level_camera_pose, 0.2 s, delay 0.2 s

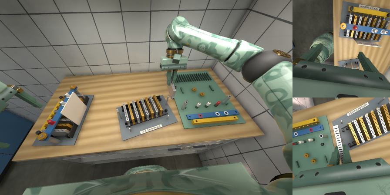R 123 340 356, 4 95 -31, -99 1 -10, 11. L -363 268 115, 0 100 1, 8 -1 100, 110. Base. Camera 516, 0 79 61, 100 0 0
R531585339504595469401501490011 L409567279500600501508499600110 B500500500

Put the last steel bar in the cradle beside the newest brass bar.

R521599332510595471405500468000
